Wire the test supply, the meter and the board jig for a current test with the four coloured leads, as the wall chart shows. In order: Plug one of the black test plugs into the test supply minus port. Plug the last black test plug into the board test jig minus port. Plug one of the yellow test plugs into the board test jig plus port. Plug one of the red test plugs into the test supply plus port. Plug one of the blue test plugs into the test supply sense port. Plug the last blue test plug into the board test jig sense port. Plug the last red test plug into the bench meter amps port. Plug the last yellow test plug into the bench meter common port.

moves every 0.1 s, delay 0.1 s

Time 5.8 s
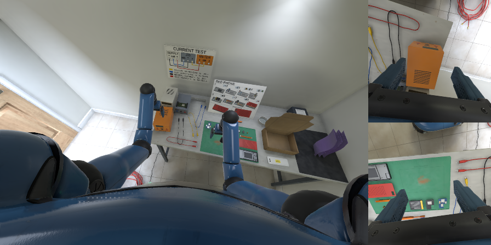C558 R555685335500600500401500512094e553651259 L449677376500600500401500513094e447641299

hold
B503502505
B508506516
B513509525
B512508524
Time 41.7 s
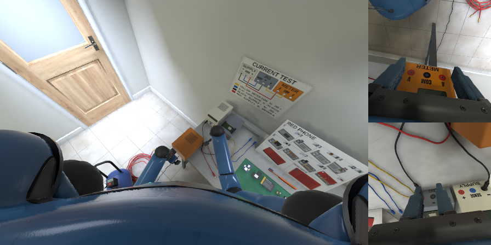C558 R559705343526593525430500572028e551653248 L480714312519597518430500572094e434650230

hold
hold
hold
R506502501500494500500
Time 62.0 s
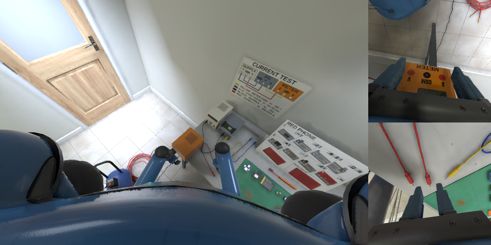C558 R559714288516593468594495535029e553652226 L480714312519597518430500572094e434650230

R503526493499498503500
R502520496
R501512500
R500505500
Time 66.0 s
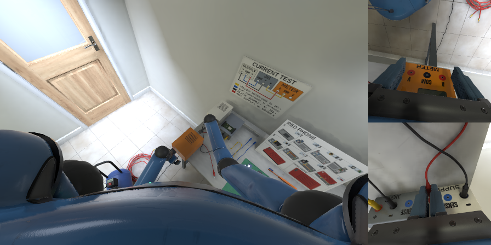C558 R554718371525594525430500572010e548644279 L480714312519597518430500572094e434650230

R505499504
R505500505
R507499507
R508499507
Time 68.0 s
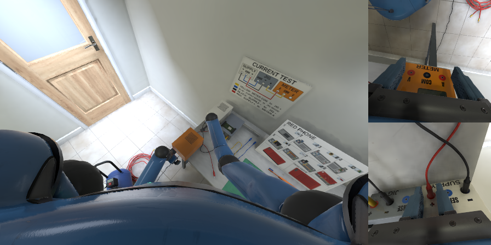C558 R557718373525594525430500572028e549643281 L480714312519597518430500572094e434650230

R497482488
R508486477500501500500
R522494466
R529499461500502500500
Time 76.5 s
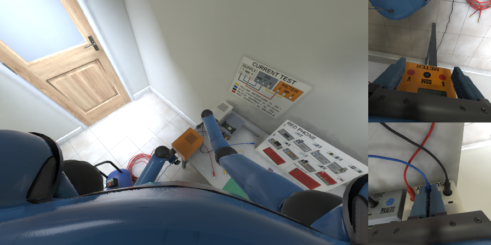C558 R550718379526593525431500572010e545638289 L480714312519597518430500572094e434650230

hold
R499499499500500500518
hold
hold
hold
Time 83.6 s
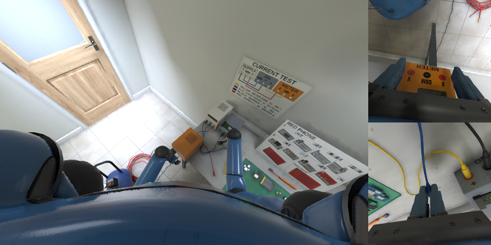C558 R587713333534593511469500595010e554653247 L480714312519597518430500572094e434650230

R468499533501483501500
R468500533501483501500
R467500533500483501500
R468501532500483500500
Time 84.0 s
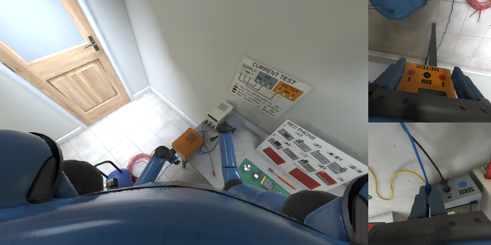C558 R571713350529593521442500582010e553651259 L480714312519597518430500572094e434650230

R472503529500484500500
R483510519500490501500
R494515509
R499511503
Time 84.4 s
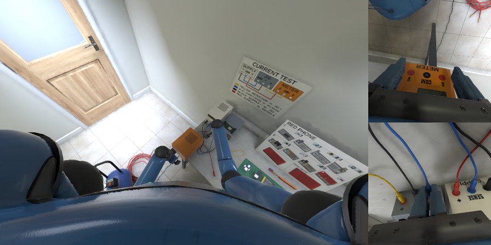C558 R563716359525594525431500572010e551650265 L480714312519597518430500572094e434650230

hold
hold
hold
R502500501
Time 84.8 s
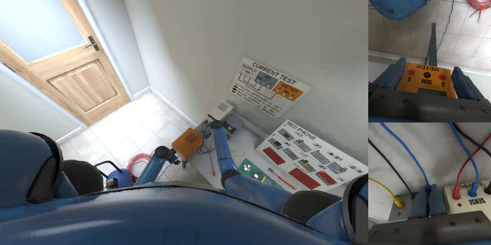C558 R563718360525594525431499572010e551649266 L480714312519597518430500572094e434650230

R504500503
R505500505
R505500505
R506499505
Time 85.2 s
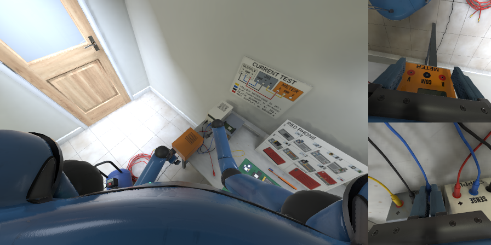C558 R565718361525594525431499572010e552649267 L480714312519597518430500572094e434650230

R507499506
R508499507
R508499507501500499500
R507499507
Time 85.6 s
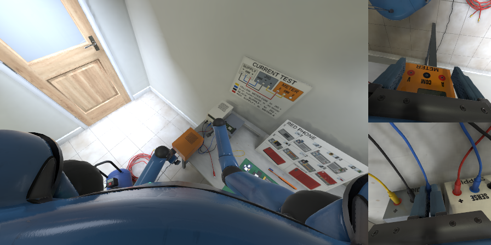C558 R567718363524594524430499572010e553648271 L481714312519597518430500572094e435650231

R505499505
R501499501
R498499498
R498499497
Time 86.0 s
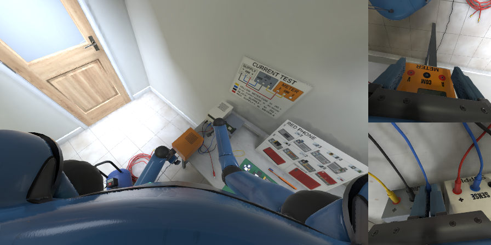C558 R567718363525594525430499572010e552648270 L480714312519597518430500572094e434650230

hold
hold
R499499497499500500518
hold
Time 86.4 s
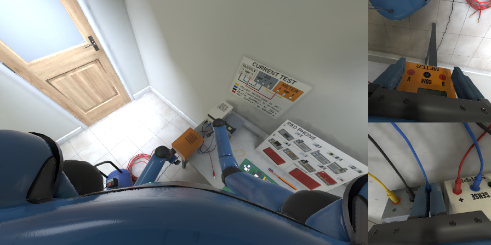C558 R567718363525593525430499572010e552648269 L480714312519597518430500572094e434650230

hold
hold
R498499497
hold
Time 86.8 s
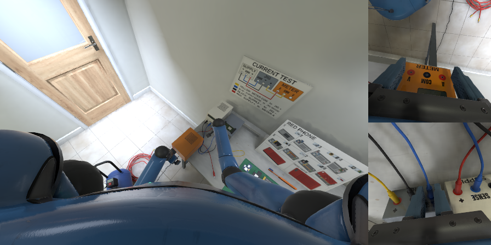C558 R566718363525593525430500572028e552648269 L480714312519597518430500572094e434650230

hold
hold
hold
hold
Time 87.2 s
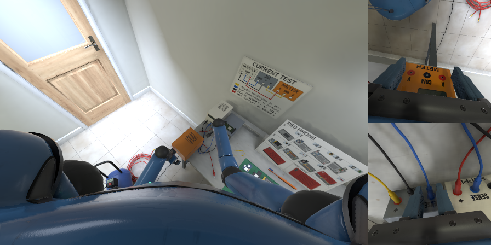C558 R566718363525594525430500572028e552648269 L480714312519597518430500572094e434650230

R497492496 L505499504
R493484490500498500500 L509499508
R491487484499483500500 L510499510
R491494479498467500500 L510499510
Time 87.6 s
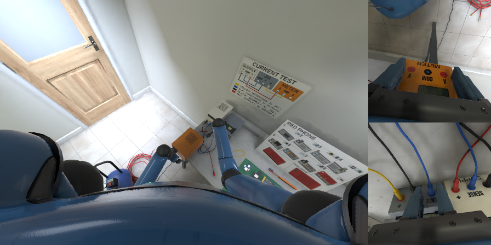C558 R564713359522594527423500564028e552650263 L484714315519597518430500572094e435651234

R492498475498459501500 L509499508
R492499473498456501500 L508500507
R491500472497455500500 L509500509
R491501473497455500500 L513498515
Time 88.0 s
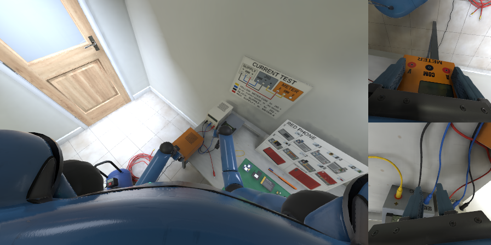C558 R560712348502595532400501504028e553653250 L487714318518597516431500572094e437652239

R493502473497455500500 L519498521
R494503473497455499500 L522498524
R495503473498455498500 L523497524
R495502472498455498500 L524497525
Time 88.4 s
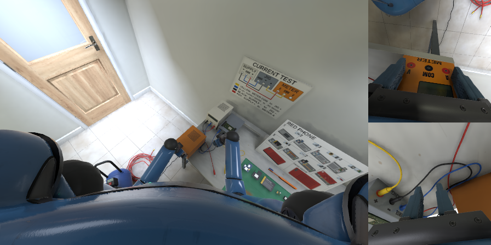C558 R557713337486596525415501447028e554653244 L492714323517597516431500572094e441653244

R495502471498454498500 L525497526
R496502471498454498500 L525497526503500498500
R497502471498455497500 L525497526
R496502471498455497500 L524497525
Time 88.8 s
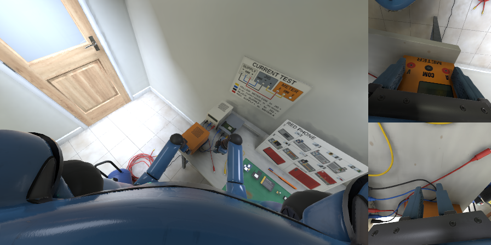C558 R554713321477597507477501403028e553653240 L500714331516597516431500572094e447653255

R497502471499455498500 L522496524
R498501472499455498500 L517496519
R498501472500455498500 L506495511
R498501473501455498500 L492493502
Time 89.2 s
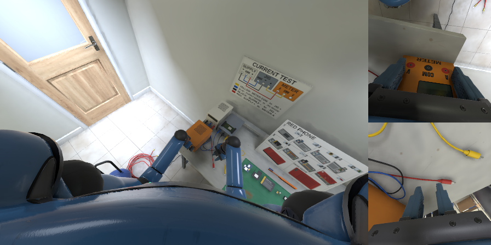C558 R552713310481598493537500407028e552653236 L504714335516597516430500572094e450653260

R498502472502455498500 L474492498502499498500
R497500472502456498500 L459491497501498499500
R496499474501461498500 L453491506501497499500
R497499479501468498500 L453492516500496500500
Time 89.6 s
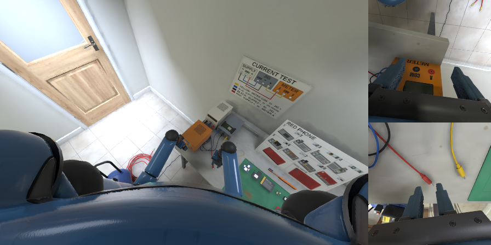C558 R550713297491599486587500450028e551652226 L490710334518597518429500571094e445653252

R499500488501481499500 L455493521500495500500
L456493524500495501500
L456493525500495501500
L455493524500495501500
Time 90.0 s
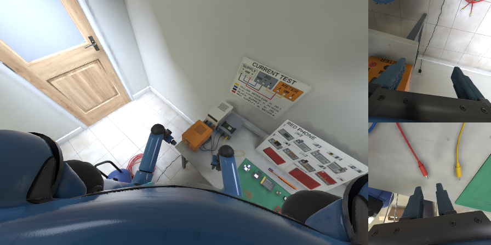C558 R550713293496599485596500472028e552652221 L470707344517597520424500566094e445653253

L454493522500495501500
L455492522500496501500
L456492523500496500500
L458493522500496500500
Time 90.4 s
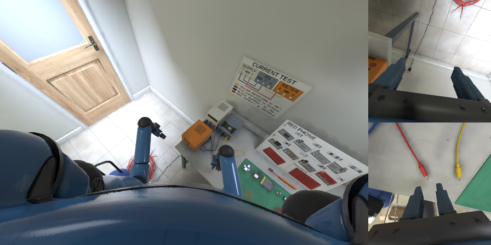C558 R550713293496599485596500472028e552652221 L451704354516597521420500560094e445653261

L467495517500496501500
L478497512
L489498506500499501500
hold
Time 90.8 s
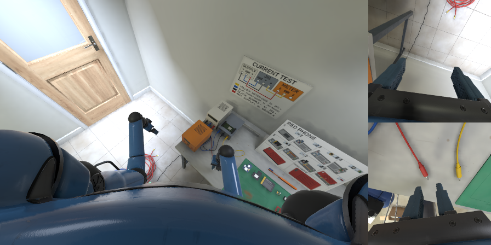C558 R550713292496599485596500472028e552651221 L438702361515597521418500557094e443652269

L500499499
hold
R500501501500499500500 L501500499
R500503508502495500500 L507502495500501500500
